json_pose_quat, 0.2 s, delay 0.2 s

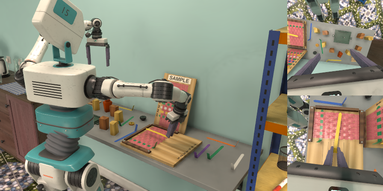R 307 -492 89, 13 30 -95, 93 -38 0, 15. L 504 66 406, 0 0 -100, 0 100 0, 128. Base. Camera -1012 -879 816, 87 36 -34, 38 -92 -1
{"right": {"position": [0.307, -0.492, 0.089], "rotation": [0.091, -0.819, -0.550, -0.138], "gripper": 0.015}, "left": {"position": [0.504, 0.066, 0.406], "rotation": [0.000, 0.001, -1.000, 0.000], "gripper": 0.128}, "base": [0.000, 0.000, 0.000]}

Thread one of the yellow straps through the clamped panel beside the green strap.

{"right": {"position": [0.253, -0.576, 0.088], "rotation": [0.097, -0.801, -0.576, -0.131], "gripper": 0.009}, "left": {"position": [0.504, 0.066, 0.407]}}
